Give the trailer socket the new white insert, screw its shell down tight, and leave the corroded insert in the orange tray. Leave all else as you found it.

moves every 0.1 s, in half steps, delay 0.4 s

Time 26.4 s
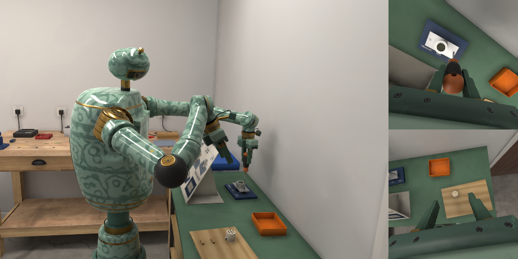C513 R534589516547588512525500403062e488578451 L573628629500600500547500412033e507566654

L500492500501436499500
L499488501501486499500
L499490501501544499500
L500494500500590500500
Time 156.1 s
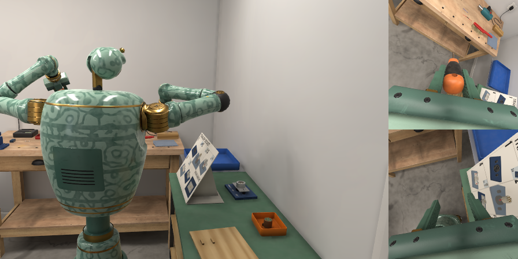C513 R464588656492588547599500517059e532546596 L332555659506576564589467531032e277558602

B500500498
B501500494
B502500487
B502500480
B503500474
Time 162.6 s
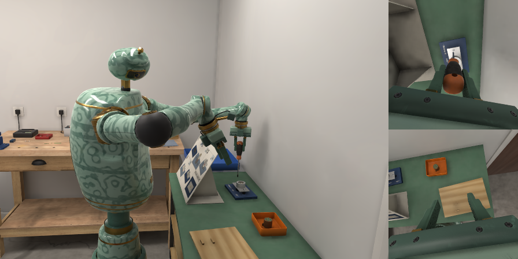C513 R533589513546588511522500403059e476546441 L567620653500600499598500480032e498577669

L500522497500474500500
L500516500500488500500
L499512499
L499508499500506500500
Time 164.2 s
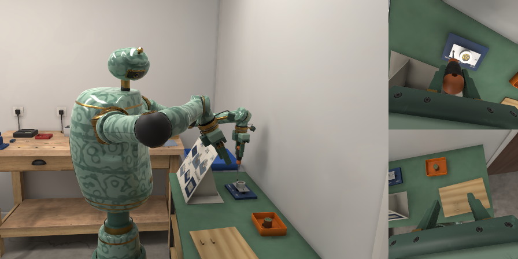C513 R532589513547588511522500403059e476546441 L567627653499600500525500403032e499582667

L499508499499606501500
L499508499499604501500
L499508499499602501500
L499508499499596501500
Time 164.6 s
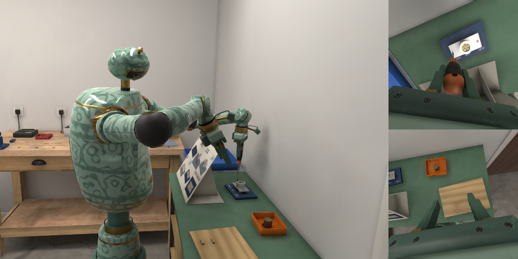C513 R532589513547588511522500403059e476546441 L567627653499600501449501414032e499584665

L499508499499562501500
hold
hold
hold
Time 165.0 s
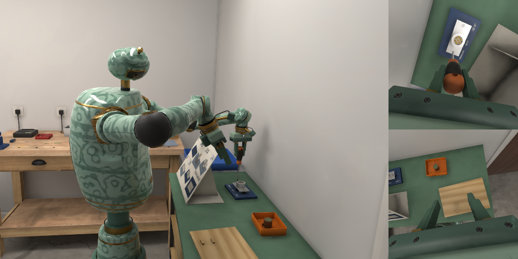C513 R532589513547588511522500403059e476546441 L567627653500600501406500465032e499586664

L499496501
L499486501
L499486501
hold
hold
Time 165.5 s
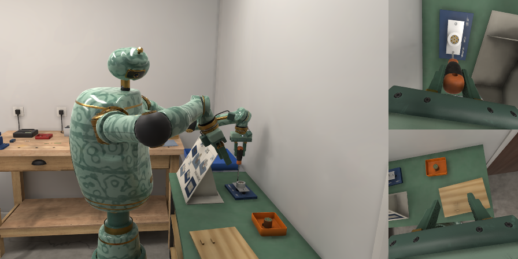C513 R532589513547588511522500403059e476546441 L567627653500600501400500491032e499587663

L500498500
hold
L501500501
L501502501
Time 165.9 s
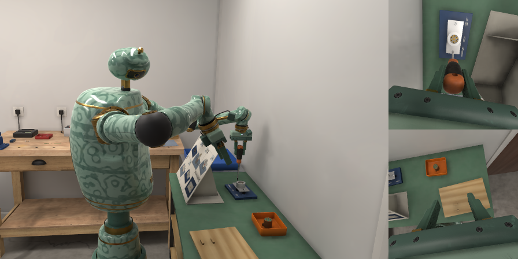C513 R533589513546588511522500403059e476546441 L567625653499600501400499492032e499586664

L501506501
L500508503
L500508503
L500506500500508500500
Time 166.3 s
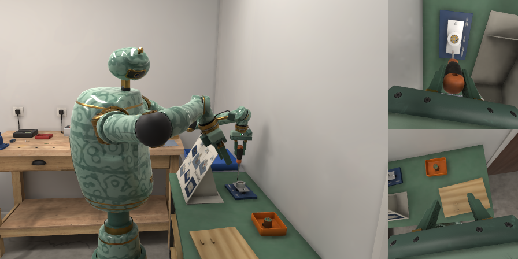C513 R533589513546588511522500403059e476546441 L567625653499600501400499492032e499586664

L499506499500548500500
L499508499500588500500
L499508499500606500500e498518493
L499508499500610500500e498518493
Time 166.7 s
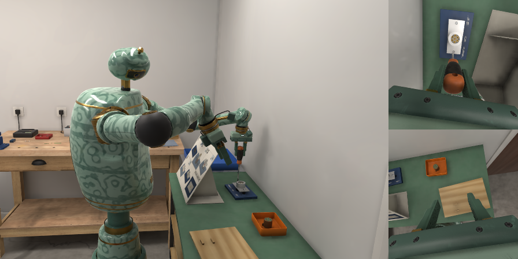C513 R533589513546588511522500403059e476546441 L568627654499600501400499492032e499586663

L499508501499610501500e497514495
L499508501499610501500e497514495
L499508501500610500500
L499508501500612500500
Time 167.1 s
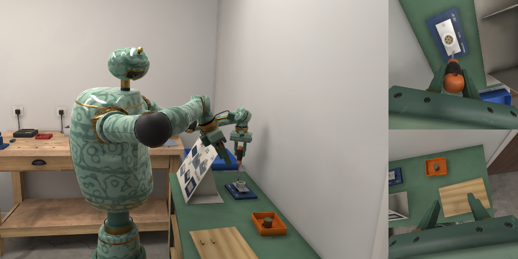C513 R532589513547588511522500403059e476546441 L568627653500600501407500536032e499588662

L499508501500612500500
L499508501500602500500
L500508500500562500500
L501508501501522499500
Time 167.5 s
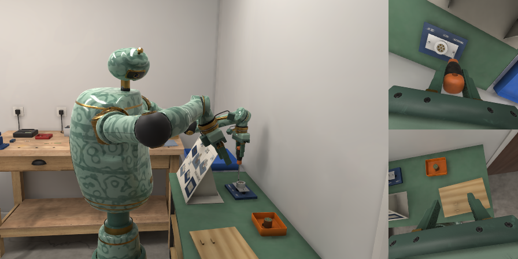C513 R532589513547588511522500403059e476546441 L568627653501600500474500597032e499590661

hold
hold
L501500501
L501492501501494499500
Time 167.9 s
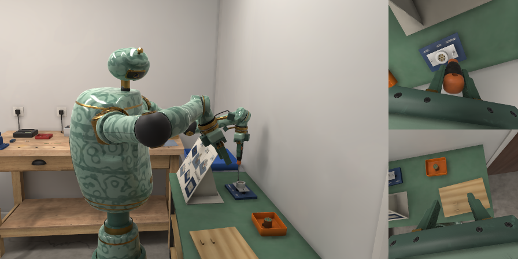C513 R532588513547588511522500403059e476546441 L567627653500600499539500592032e499591660

L500492500501456499500
L499494499500418500500
L499496501500402500500
L500498503500398500500
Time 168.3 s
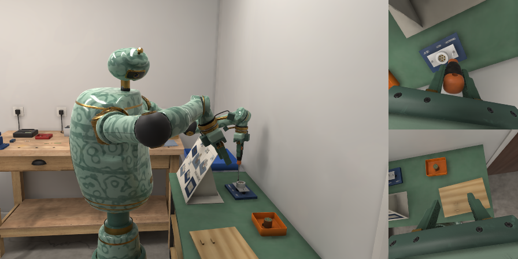C513 R532589513547588511522500403059e476546441 L568627653500600500543500590032e499591660

L499500501499398499500e499498501
L499498499501400499500
L499498499501400499500
L499498501500398500500
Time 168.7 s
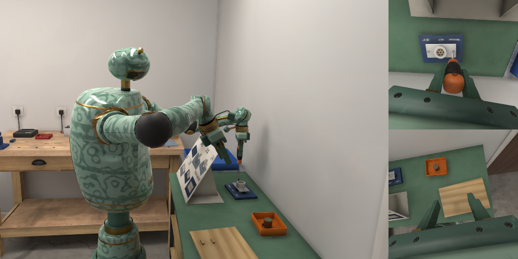C513 R533588513547588511522500403059e476546441 L568626654501600501493499600032e499589661

L499498501500398500500
L499498501500398500500
L497498500500398500500
L497498500500398500500
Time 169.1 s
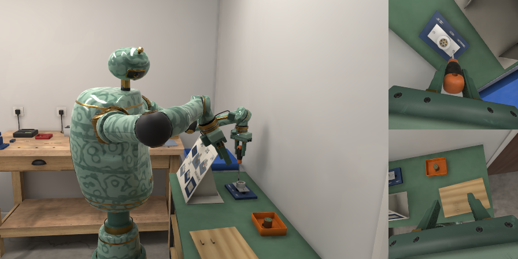C513 R533589513546588511522500403059e476546441 L568626654501600501425500566032e499588662

L500498500500398500500
L500498500500398500500
L497500500500400500500
L497498500501406499500
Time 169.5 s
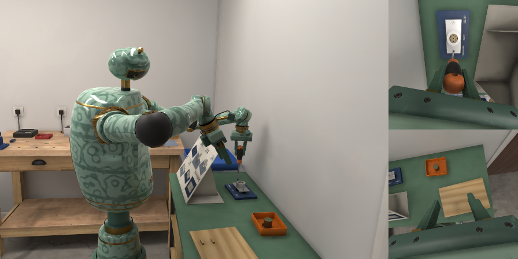C513 R533589513546588511522500403059e476546441 L568626654499600501400499502032e499585664

L500494500500440500500
L500492500
L499494499500498500500
hold
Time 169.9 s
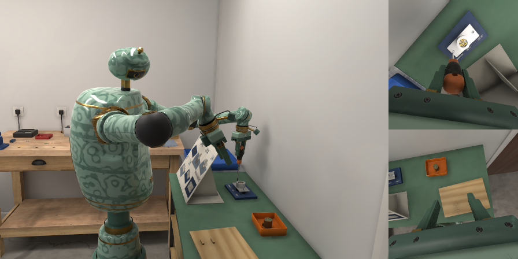C513 R533589513546588511522500403059e476546441 L568626654498600501434499425032e499583665

hold
hold
L499502501
L499504501
